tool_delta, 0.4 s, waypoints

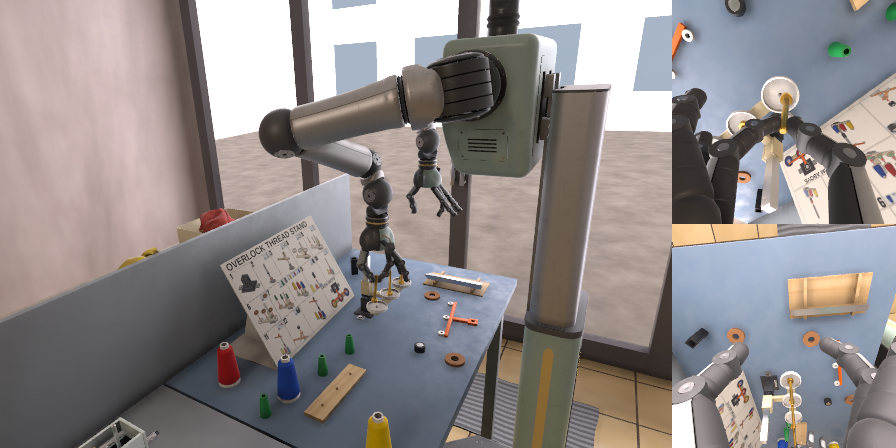R 284 455 1402, 0 100 0, 85 0 -52, 69, tips 0 -44 145, 23 103 129, 0 43 147, -23 100 132. L 83 527 1068, -3 100 -1, -97 -3 -23, 2, tips 0 10 144, 23 -78 144, 0 -9 146, -23 -81 144. Base. Camera 701, -2 33 94, 100 5 0

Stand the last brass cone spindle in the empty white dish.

R498500499500500500499t500500500i500499500r500503497 L495495504501500499498t500485493i500500500m500524488r500500500
